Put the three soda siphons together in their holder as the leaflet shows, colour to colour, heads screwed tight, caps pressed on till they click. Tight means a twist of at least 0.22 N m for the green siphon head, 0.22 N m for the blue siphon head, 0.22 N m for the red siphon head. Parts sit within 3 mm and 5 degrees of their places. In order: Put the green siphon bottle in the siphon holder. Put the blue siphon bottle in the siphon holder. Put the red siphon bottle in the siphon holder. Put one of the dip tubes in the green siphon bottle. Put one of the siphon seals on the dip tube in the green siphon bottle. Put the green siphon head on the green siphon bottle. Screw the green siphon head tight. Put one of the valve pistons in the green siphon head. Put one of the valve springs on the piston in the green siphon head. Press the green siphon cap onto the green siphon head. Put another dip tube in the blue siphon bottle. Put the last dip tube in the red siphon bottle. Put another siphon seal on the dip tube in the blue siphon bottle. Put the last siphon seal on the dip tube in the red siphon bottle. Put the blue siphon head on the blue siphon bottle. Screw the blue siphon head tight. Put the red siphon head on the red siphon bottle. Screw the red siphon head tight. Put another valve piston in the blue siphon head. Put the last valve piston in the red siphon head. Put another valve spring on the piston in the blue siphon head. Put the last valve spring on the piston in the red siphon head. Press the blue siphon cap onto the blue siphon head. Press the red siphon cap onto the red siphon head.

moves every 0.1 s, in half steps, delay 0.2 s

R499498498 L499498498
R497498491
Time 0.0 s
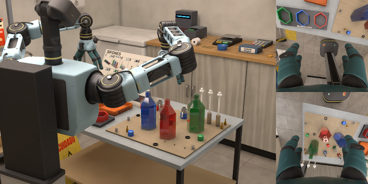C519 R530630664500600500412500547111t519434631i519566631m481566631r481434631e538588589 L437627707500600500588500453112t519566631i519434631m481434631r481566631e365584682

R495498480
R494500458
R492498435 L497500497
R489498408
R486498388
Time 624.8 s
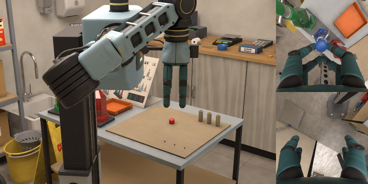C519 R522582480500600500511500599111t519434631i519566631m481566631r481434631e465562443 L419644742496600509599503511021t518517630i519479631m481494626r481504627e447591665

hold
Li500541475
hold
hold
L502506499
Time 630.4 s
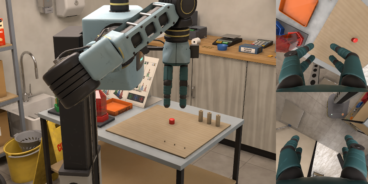C519 R523582479500600500511500599111t519434631i519566631m481566631r481434631e465562443 L493659723499600509599502486040t518528631i519472631m481472631r481528631e462617650

L610572474501510496500
L610572474501510496500
L610572474499510498500
L609572472499512498500
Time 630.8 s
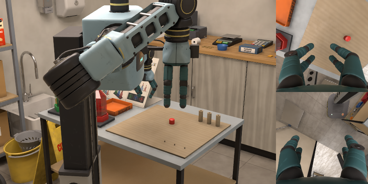C519 R523582479500600500511500599111t519434631i519566631m481566631r481434631e465562443 L509669719500600508598501481040t518528631i519472631m481472631r481528631e468620650

L610572474499512498500e558514507
L603568474501510497500e556512508
L592562478501510497500
L574550482
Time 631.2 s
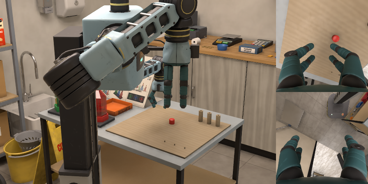C519 R523582479500600500511500599111t519434631i519566631m481566631r481434631e465562443 L530683714501600508597501474040t518528631i519472631m481472631r481528631e480624651

L553536488501506497500
L533522491
L517512494
hold
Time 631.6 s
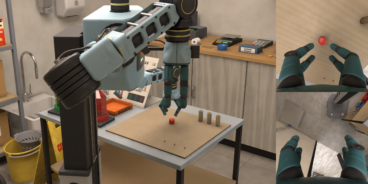C519 R523582479500600500511500599111t519434631i519566631m481566631r481434631e465562443 L540690711502600508596500471040t518528631i519472631m481472631r481528631e487625651

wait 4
L498500501
L496500501
hold
hold
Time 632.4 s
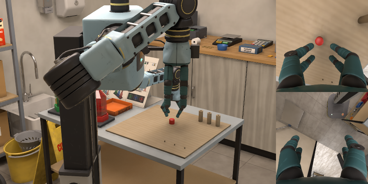C519 R523582479500600500511500599111t519434631i519566631m481566631r481434631e465562443 L541691711503600508596500470040t518528631i519472631m481472631r481528631e488625651

hold
L496504501
L494510502
L492520503
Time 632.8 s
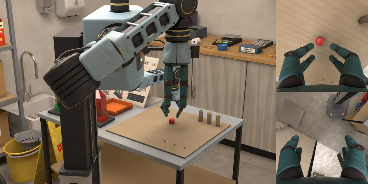C519 R523582479500600500511500599111t519434631i519566631m481566631r481434631e465562443 L541691711503600508596500470040t518528631i519472631m481472631r481528631e488625651

L491528503
L489534504
L489536504
L492534503
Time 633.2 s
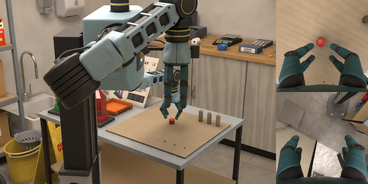C519 R523582479500600500511500599111t519434631i519566631m481566631r481434631e465562443 L540695711503600508596500470040t518528631i519472631m481472631r481528631e488625651

L496530499
L498524501
L498518501
L498514501
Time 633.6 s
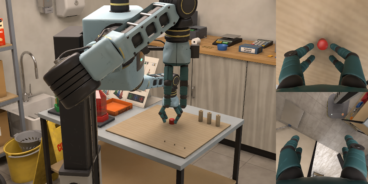C519 R523582479500600500511500599111t519434631i519566631m481566631r481434631e465562443 L539701712503600508596500470040t518528631i519472631m481472631r481528631e489625651

L498510501
hold
hold
hold
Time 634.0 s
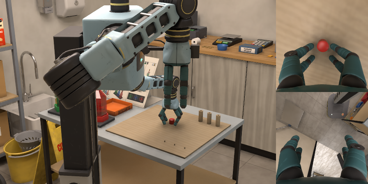C519 R523582479500600500511500599111t519434631i519566631m481566631r481434631e465562443 L539703712503600508596500470040t518528631i519472631m481472631r481528631e490625652

Lt500494500i500506500m500506500r500495500
Lt500488500i500512500m500512500r500489500
Lt500488500i500512500m500512500r500489500
Lt500497500i500505499m500505499r500496500
Lt500489495i500520491m500518492r500483493
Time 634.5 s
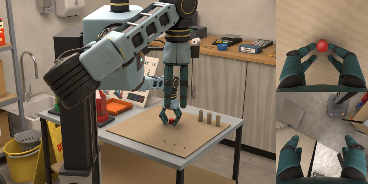C519 R523582479500600500511500599111t519434631i519566631m481566631r481434631e465562443 L539703712503600508596500470025t518520631i519479632m481481631r481520631e490625652

L500500500498500501500t500477488i500537479m500532481r500468482
Lt500469482i500544469m500538472r500461472
L500494500t500471483i500543470m500527479r500472479
L498486501t500469483i500545468m500528479r500471479
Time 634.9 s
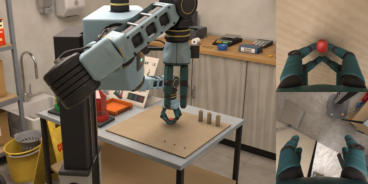C519 R523582479500600500511500599111t519434631i519566631m481566631r481434631e465562443 L539703712502600508596500470021t518518630i519481631m481496625r481506626e490625652

L494472500
L487460500t501470484
L471446502
L452434502500498500500
